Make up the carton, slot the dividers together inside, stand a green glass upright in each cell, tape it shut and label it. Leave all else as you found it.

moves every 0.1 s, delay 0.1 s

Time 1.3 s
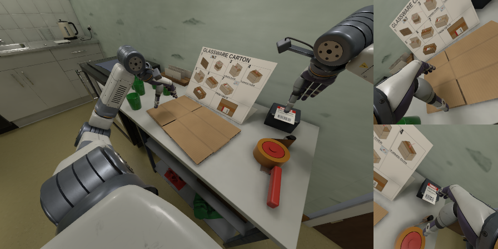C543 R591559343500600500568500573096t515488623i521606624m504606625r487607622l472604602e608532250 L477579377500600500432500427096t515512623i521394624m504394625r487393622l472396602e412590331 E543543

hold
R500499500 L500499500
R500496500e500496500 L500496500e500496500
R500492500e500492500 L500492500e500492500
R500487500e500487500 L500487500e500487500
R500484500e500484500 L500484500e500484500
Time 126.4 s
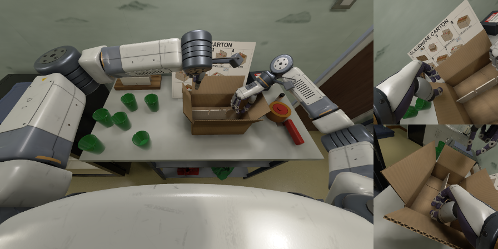C557 R565616345500597476400499498010t515534624i521559625m504559625r488560622l472562609e619583287 L509583356499599512495512401021t516471624i524436625m506435625r490460566l478461560e425550322 E500557

L447500519502499500500
L448502523502499500500
L451504527502498500500
L454505531
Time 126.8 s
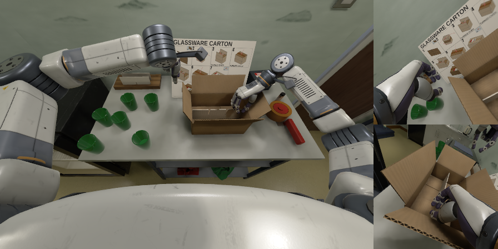C557 R565615345500597476400499498010t515534624i521559625m504559625r488560622l472562609e619583287 L487583364499599515497515401021t516471624i524436625m506435625r490460566l478461560e405551315 E500557

L456506534501499499500
L457507536
L457508537501499500500
L457507537502499500500
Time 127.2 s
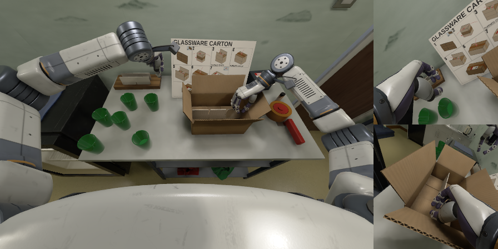C557 R565615345500597476400499498010t515534624i521559625m504559625r488560622l472562609e619583287 L469585377500599516499516401021t516471624i524436625m506435625r490460566l478461560e394554308 E500557

L458507537502499500500
L457507537502499500500
L457507537
L457508537502499500500e498500499
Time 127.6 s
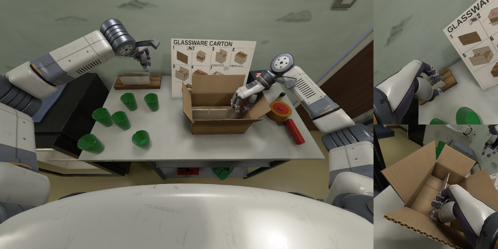C557 R565615345500597476400500498010t515534624i521559625m504559625r488560622l472562609e619583287 L452588392499598517500517402021t516471624i524436625m506435625r490460566l478461560e390556304 E500557

L457508537
L457507537502499500500
L459506537
L458507537502498500500
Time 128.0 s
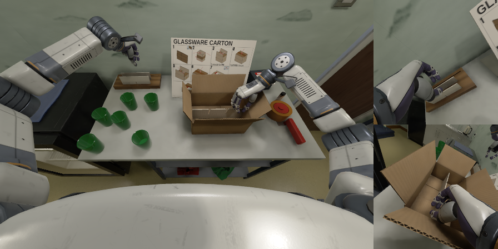C557 R565615345500597476400500498010t515534624i521559625m504559625r488560622l472562609e619583287 L434590408499598519501519402021t516471624i524436625m506435625r490460566l478461560e390556304 E500557

L463512533
L470522526
L482535517
L492547508e508516502
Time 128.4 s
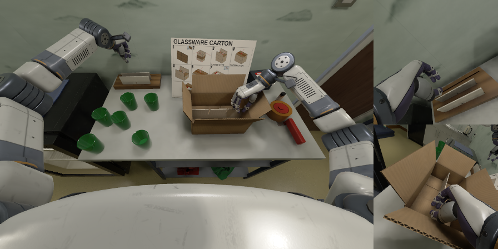C557 R565615345500597476400500498010t515534624i521559625m504559625r488560622l472562609e619583287 L419596421499598520502520402021t516471624i524436625m506435625r490460566l478461560e395558308 E500557

L499543502
L501524500
hold
R500500500
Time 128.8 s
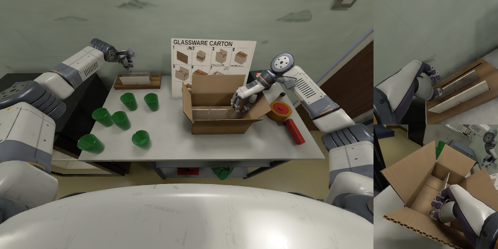C557 R565615345500597476400500498010t515534624i521559625m504559625r488560622l472562609e619583287 L417611423499598520502520402021t516471624i524436625m506435625r490460566l478461560e398564309 E500557

hold
L500501500
L500509500
L500519500
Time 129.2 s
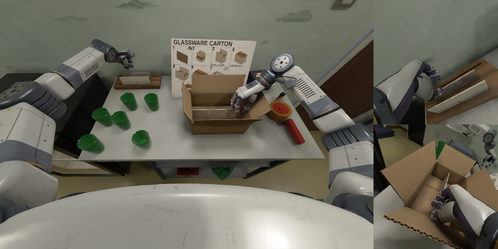C557 R565615345500597476400500498010t515534624i521559625m504559625r488560622l472562609e619583287 L417611423499598521502521402021t516471624i524436625m506435625r490460566l478461560e398564309 E500557

L500524500
L500524501
L500515501
L500506500
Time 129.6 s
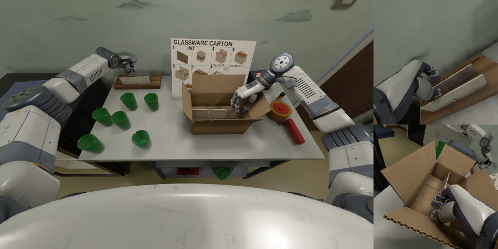C557 R565615345500597476400500498010t515534624i521559625m504559625r488560622l472562609e619583287 L417620423499598520502520402021t516471624i524436625m506435625r490460566l478461560e400568309 E500557

hold
Lt499495500i500505500m500504500
hold
Li500505500
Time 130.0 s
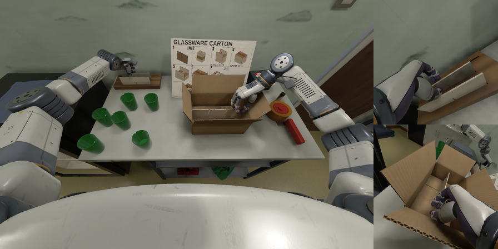C557 R565615345500597476400500498010t515534624i521559625m504559625r488560622l472562609e619583287 L417621423499598521502521402021t515471624i524436625m506435625r490460566l478461560e400569309 E500557

Lt500496500i500505500m500504500
Lt500496500i500505500m500504500
Lt500496500i500505500m500504500
Lt500496500i500506500m500504500
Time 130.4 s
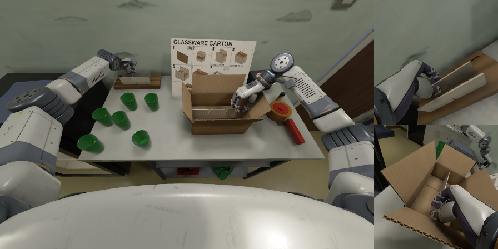C557 R565615345500597476400500498010t515534624i521559625m504559625r488560622l472562609e619583287 L417621423499598521502521402007t515465624i524443626m506441625r490460566l478461560e400569309 E500557

Lt500496500i500505500m500504501
Lt500496500m500504500
Lt500501500i499501499m500505500
Lt501494498i498505498m500501499
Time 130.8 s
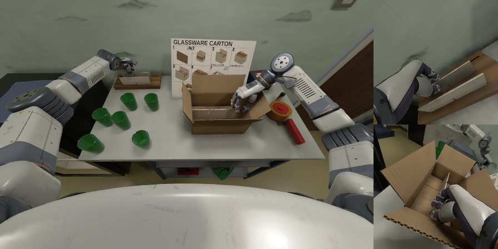C557 R565615345500597476400500498010t515534624i521559625m504559625r488560622l472562609e619583287 L417621423499598521502521402001t515462625i525447626m506446626r490460566l478461560e400569309 E500557

Lt501488496i498507498m499503498r500499498l501500498
L500499500t502483494i498509497m499504497r500500497
L500489500l501500497
L500477500i498510496m500506497r500500497
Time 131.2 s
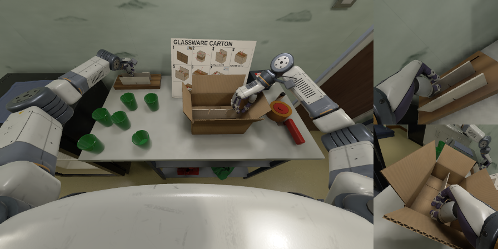C557 R565615345500597476400500498010t515534624i521559625m504559625r488560622l472562609e619583287 L417621423499598521502521402000t515461624i524448626m506447625r490460565l479461559e400569309 E500557

L500464500r500500497l501500498
L501457500t501485495l500500498
L501450500i497508497r500500497l500500498e494477499
L502448497500501499500e493475500
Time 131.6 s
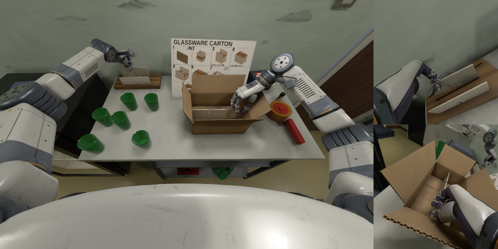C557 R565615345500597476400500498010t515534624i521559625m504559625r488560622l472562609e619583287 L417609423499598521502521402000t515461624i525449626m507447625r491460561l479461555e398564309 E500557

L507453488500503500500r500499497l500499498
L513464478499507500500
L520474468499510500500
L525481460499512500500t502485494r499499499l500499498
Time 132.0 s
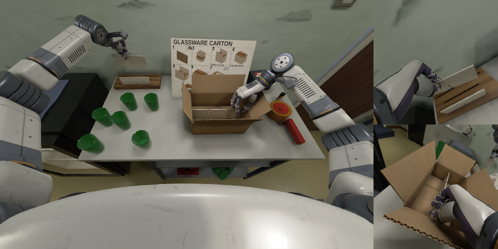C557 R565615345500597476400499498010t515534624i521559625m504559625r488560622l472562609e619583287 L420590419500598521498521402000t514461625i525449626m507447625r491459558l479460553e393556307 E500557

L528485455499513500500
L529486454499514500500
L529486455499514500500r500499499l500499499e481493480
L529486454498514500500
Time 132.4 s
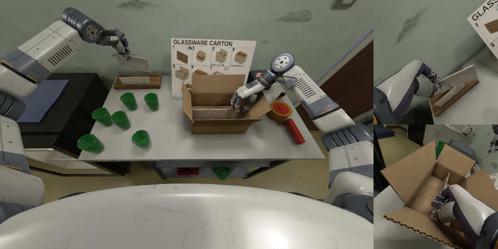C557 R565615345500597476400499498010t515534624i521559625m504559625r488560622l472562609e619583287 L430583402503598520481520404000t515461624i525449626m507447625r490458557l478459551e383554298 E500557

L529486454498514500500
L530486455499514500500
L534488460499514500500
L537490465498514500500
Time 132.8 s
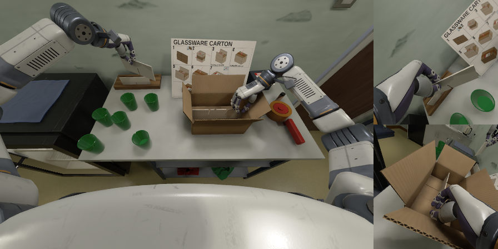C557 R565615345500597476400499498010t515534624i521559625m504559625r488560622l472562609e619583287 L442577383506598518463519409000t515461624i524449626m507447625r490458556l478458551e377552291 E500557

L542492471498514500500
L545494476499513500500
L549497481499513500500e514496518
L552499486499513500500e519496522
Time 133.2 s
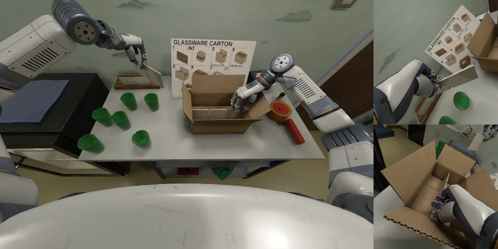C557 R565615345500597476400500498010t515534624i521559625m504559625r488560622l472562609e619583287 L459574370508598515446517418000t515461624i524449626m507447625r490458556l478458551e379551293 E500557

L555500488499513500500e526498527
L555500489499513500500e528499527
L554501489499513500500e529498526
L554501489499513500500
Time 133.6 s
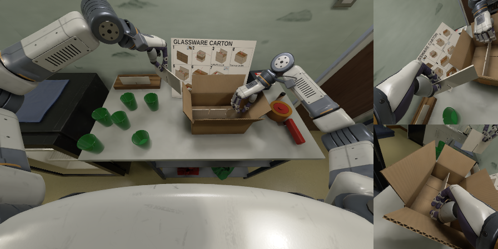C557 R565615345500597476400500498010t515534624i521559625m504559625r488560622l472562609e619583287 L480573364510599512432516429000t515461624i524449626m507447625r490458556l478458551e388550303 E500557

L554500488499513500500
L554500488499513500500
L555500488499513500500
L554500489500513500500t503484495r500499500
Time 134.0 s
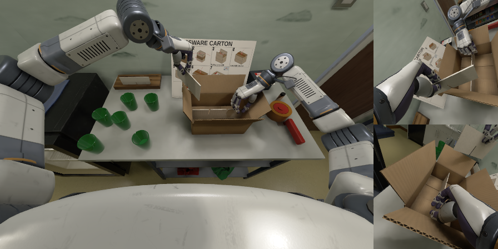C557 R565615345500597476400500498010t515534624i521559625m504559625r488560622l472562609e619583287 L503573359512599509420515442000t515461624i524449626m507447625r490458556l478458551e402550313 E500557

L554500489500513500500e541498518
L551500489499512499500e540497515
L533500492499508499500
L512500497500503500500
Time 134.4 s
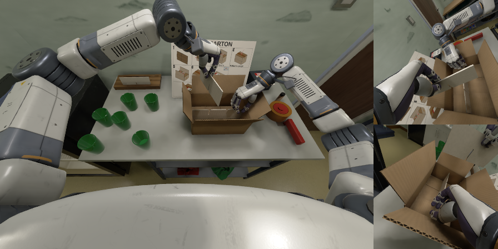C557 R565615345500597476400500498010t515534624i521559625m504559625r488560622l472562609e619583287 L522574355513599506411514456000t515461625i525449626m507447625r490457556l478458551e419549321 E500557

hold
hold
hold
L500517500500498501500
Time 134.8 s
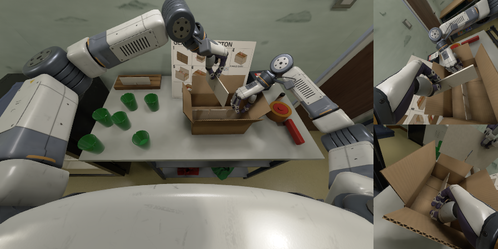C557 R565616345500597476400500498010t515534624i521559625m504559625r488560622l472562609e619583287 L528574354513599505409514460000t515461625i525449626m507447625r490457556l478458551e422549321 E500557

L500534500499496502500
L499543500498495502500
L499541501499496502500
L499539500
